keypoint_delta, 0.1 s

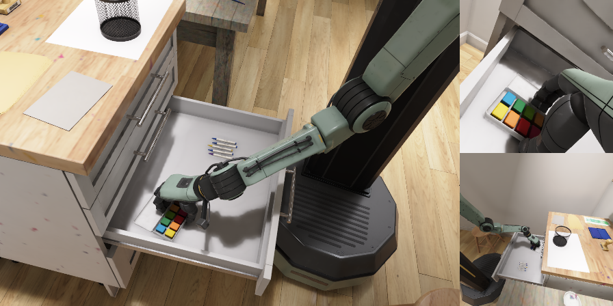R -70 875 474, -4 100 2, -91 -5 42, 58, tips 20 13 149, 31 91 150, 8 90 149, -13 48 73. Camera 1354, 8 78 62, 100 -10 0

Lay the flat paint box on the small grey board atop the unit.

R499500500489498506515500494t501525497i499488498m500489498r500501498
